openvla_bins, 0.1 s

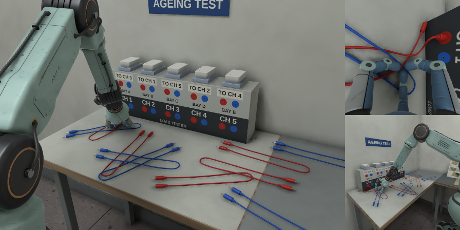R -212 36 1187, 0 45 90, 85 -47 24, 13, tips 0 -13 132, 13 7 133, -12 9 133. Base. Camera 546, -3 -90 -43

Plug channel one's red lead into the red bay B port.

128 128 128 128 128 128 7 128 129 128 127 127 128 129 128 128 128 128 128
